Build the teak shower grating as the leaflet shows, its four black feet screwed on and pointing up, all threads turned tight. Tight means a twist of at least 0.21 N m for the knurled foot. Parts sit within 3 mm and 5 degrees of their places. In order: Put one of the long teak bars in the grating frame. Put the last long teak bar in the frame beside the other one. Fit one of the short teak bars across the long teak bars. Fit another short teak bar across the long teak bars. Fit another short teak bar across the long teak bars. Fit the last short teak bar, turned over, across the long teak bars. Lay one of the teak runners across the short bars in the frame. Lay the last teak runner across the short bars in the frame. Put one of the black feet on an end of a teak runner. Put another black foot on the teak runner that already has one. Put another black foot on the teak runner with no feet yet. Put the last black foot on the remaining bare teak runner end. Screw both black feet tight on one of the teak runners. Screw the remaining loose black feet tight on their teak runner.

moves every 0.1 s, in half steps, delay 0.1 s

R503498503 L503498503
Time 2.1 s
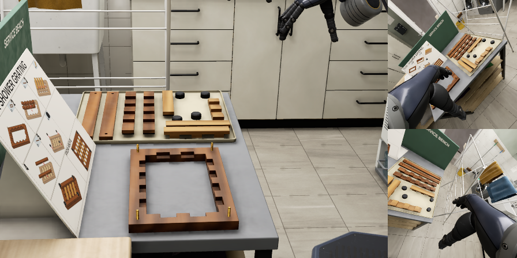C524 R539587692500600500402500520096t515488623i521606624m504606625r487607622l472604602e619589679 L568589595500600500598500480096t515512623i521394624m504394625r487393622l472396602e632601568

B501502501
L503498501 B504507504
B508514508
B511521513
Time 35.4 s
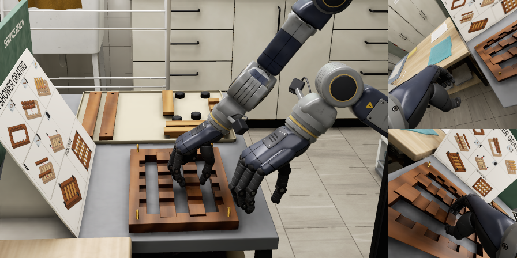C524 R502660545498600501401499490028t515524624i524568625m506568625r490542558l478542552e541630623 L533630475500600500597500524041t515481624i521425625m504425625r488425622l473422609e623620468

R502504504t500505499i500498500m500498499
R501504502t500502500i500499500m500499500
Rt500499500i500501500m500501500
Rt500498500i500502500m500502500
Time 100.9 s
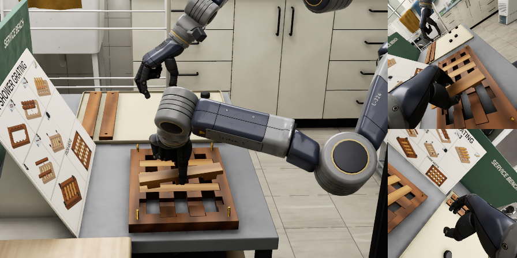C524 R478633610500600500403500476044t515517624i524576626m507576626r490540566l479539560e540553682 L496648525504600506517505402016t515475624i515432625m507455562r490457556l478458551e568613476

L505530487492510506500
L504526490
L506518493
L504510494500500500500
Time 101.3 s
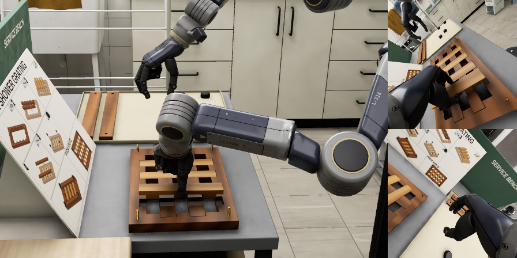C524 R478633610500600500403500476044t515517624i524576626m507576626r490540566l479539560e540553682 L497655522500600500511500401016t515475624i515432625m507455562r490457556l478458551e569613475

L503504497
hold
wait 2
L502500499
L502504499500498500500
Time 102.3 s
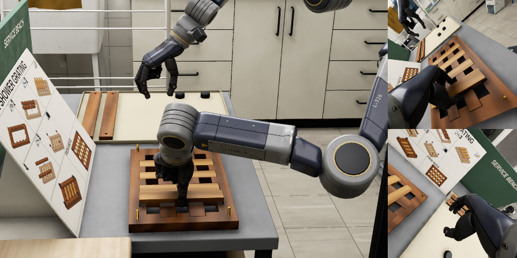C524 R478633610500600500403500476044t515517624i524576626m507576626r490540566l479539560e540553682 L497658522500600500512500401016t515475624i515432625m507455562r490457556l478458551e570614476

L503508501
L502508499
L502506499
L502506499
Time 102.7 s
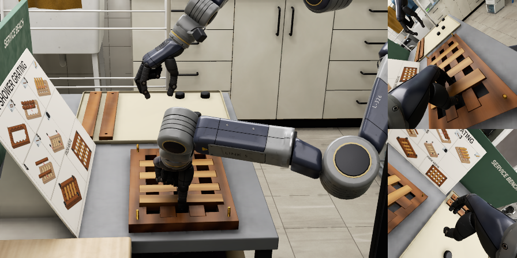C524 R478633610500600500403500476044t515517624i524576626m507576626r490540566l479539560e540553682 L497660522500600500512500401016t515475624i515432625m507455562r490457556l478458551e570615476

hold
hold
hold
R489504511500502500500m500501500 L503502501
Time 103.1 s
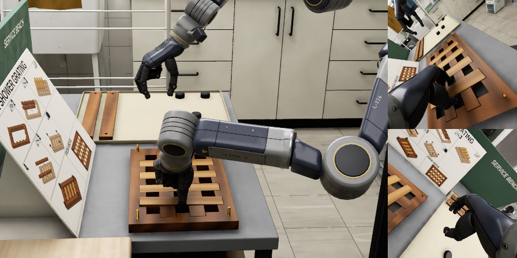C524 R478633610500600500403500476044t515517624i524576626m507576626r490540566l479539560e540553682 L497661522500600500512500401016t515475624i515432625m507455562r490457556l478458551e570615477

R476510525500504500500 L503506501t499492499i501508499
R454518545500506500500 Lt500497500i500503500
R434524560500508500500e492514497 L502498499t500501500i500499500
R425528569500508500500e490516496 L502492499t500502500i500498500
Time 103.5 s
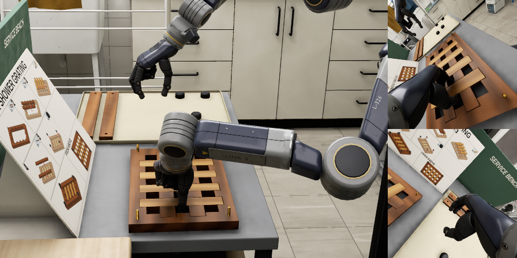C524 R470636618500600500402500480044t515517624i524576626m507577626r490540566l479539560e540555682 L497662522500600500512500401017t514476625i515432626m507455562r490457556l478458551e570615477

R422530572500508500500e483518490 L502484499t500503500i500497500
R423530574501510502500 L505468496t500504500i500496500
R425528573501510502500 L511454489i500496500m500501505r500502503l501502502
R431530564501508502500 L516444482500496500500m500501506r500501503l501503503e506482478
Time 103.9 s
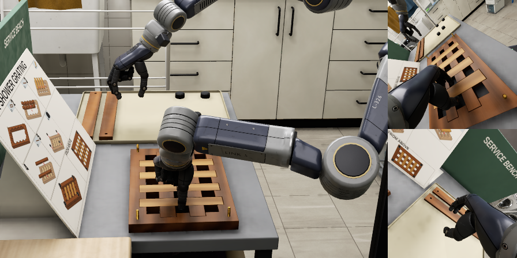C524 R453643634501600500401501486044t515517624i524576626m507577626r490540566l479539560e537561680 L497657521500600500512500401023t514479625i515428626m507455563r490457556l478458551e570614475

R441534555501508502500 L523442473500490500500m500500506r500502506l500502505
R460536539 L528450464500478500500i500499500m500500506r500501503
R479536522 L535464459499466498500m500500505l500501503
R491528508 L538474456502454499500m500501504r500500502l501500502
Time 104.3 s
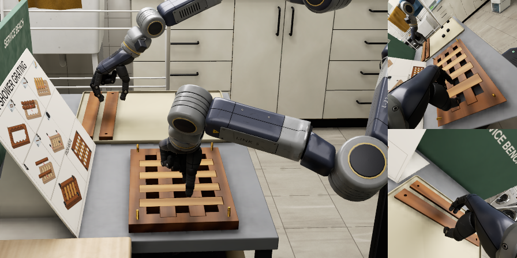C524 R441651645501600499400501490044t515517624i524576626m507577626r490540566l479539560e533571678 L502645515500600499524499403024t514480625i515426626m507456571r490459561l478461556e578614469

R497518503 L538480451500448500500m500500502
R501506502 L538482451500446500500r500500502l501500502
L538484451500446500500r500500502l500500502e567522500
R502498499 L538484451500446500500r500500502
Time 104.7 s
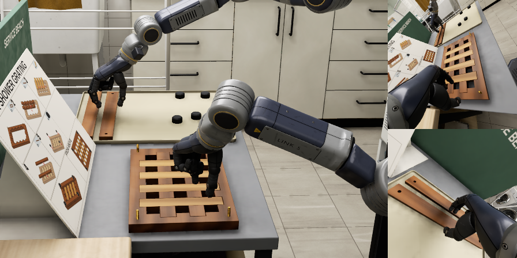C524 R440655646500600500400500490044t515517624i524576626m507577626r490540566l479539560e533573677 L510641505500600500559500420025t514480625i515425626m507456574r490459564l479461559e594621469

L539484453500446500500
L539482453500446500500r500501501
L538482451500446500500r500501501
L538484451499446498500
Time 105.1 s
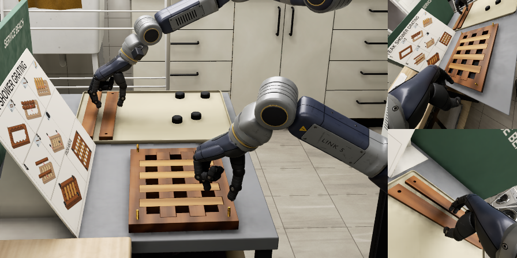C524 R440655646500600500400500491044t515517624i524576626m507577626r490540566l479539560e533573677 L518637494500600500587500451025t514481625i515425626m507456574r490460566l479461560e606626473

L538484451499446498500
L536482452500446500500e529512516
L537482454500448500500e525510513
L538484456500450500500e519508514
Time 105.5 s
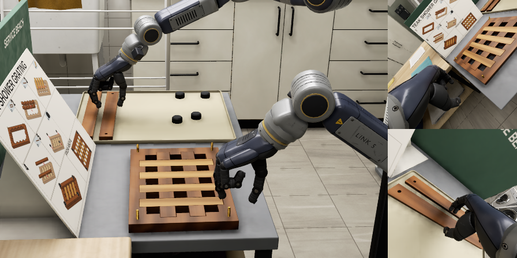C524 R440655646500600500400500491044t515517624i524576626m507577626r490540566l479539560e533573677 L525634483500600500599500490025t514481625i515425626m507456574r490460566l479461560e613630478

Re494494496 L534486457500452500500e513508514
L525488468499464498500
L517492480499478498500
L509496490500490500500
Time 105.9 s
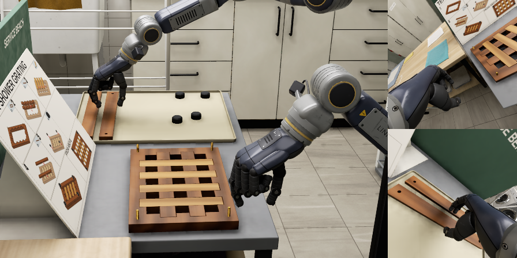C524 R440654646500600500400500491044t515517624i524576626m507577626r490540566l479539560e532572677 L532631475500600500598500521025t514481625i515425626m507456574r490460566l479461560e615631480

L505500496500496500500
hold
hold
R504506500
